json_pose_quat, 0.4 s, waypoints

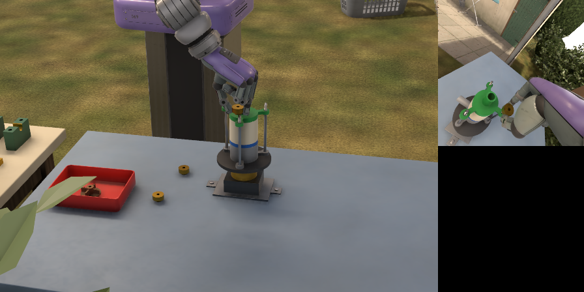R 608 407 1012, -3 -3 -100, -11 99 -3, 2, tips 17 31 121, 16 64 123, 7 32 70, -8 28 64, -17 31 56. Base. Camera 1735 777 1561, -83 -30 -47, -33 94 -2
{"arm": {"position": [0.608, 0.407, 1.012], "rotation": [0.014, 0.053, -0.998, 0.015], "gripper": 0.002, "thumb": [0.017, 0.031, 0.121], "index": [0.016, 0.064, 0.123], "middle": [0.007, 0.032, 0.070], "ring": [-0.008, 0.028, 0.064], "little": [-0.017, 0.031, 0.056]}, "base": [0.000, 0.000, 0.000]}

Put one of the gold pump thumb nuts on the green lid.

{"arm": {"position": [0.607, 0.407, 1.009], "gripper": 0.000, "thumb": [0.018, 0.047, 0.116], "index": [0.018, 0.048, 0.119], "ring": [-0.008, 0.029, 0.063], "little": [-0.017, 0.030, 0.058]}}
